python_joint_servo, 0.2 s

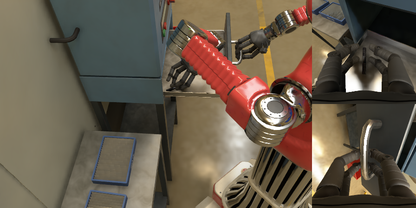R joints 67 69 -93 128 43 -34 32, 461 -178 881, 50 50 -71, 50 51 70, 0, tips 18 -5 146, 18 4 144, -18 2 144, -18 -3 144. L joints 97 -5 -134 76 -97 96 63, 535 139 862, 19 77 -61, 96 -28 -6, 22, tips 18 19 147, 18 -19 147, -18 -19 147, -18 19 147. Torso joints 446. Camera -158 667 1817, 53 -33 -78, -61 -79 -9
right.servo_j([1.176, 1.199, -1.618, 2.237, 0.748, -0.595, 0.552])
right.gripper.move(0.000)
right.move_thumb(0.018, -0.005, 0.146)
right.move_index(0.018, 0.004, 0.144)
right.move_middle(-0.018, 0.002, 0.144)
right.move_ring(-0.018, -0.003, 0.144)
left.servo_j([1.689, -0.085, -2.333, 1.326, -1.686, 1.676, 1.095])
left.gripper.move(0.022)
left.move_thumb(0.018, 0.019, 0.147)
left.move_index(0.018, -0.019, 0.147)
left.move_middle(-0.018, -0.019, 0.147)
left.move_ring(-0.018, 0.019, 0.147)
torso.move(0.446)

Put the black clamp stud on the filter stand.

right.servo_j([1.177, 1.207, -1.616, 2.246, 0.749, -0.598, 0.555])
right.move_thumb(0.018, 0.023, 0.126)
right.move_index(0.018, -0.032, 0.117)
right.move_middle(-0.018, -0.032, 0.118)
right.move_ring(-0.018, 0.032, 0.116)
left.servo_j([1.657, -0.076, -2.319, 1.312, -1.720, 1.683, 1.096])
left.gripper.move(0.021)
left.move_index(0.018, -0.019, 0.146)
left.move_middle(-0.018, -0.019, 0.146)
left.move_ring(-0.018, 0.019, 0.146)
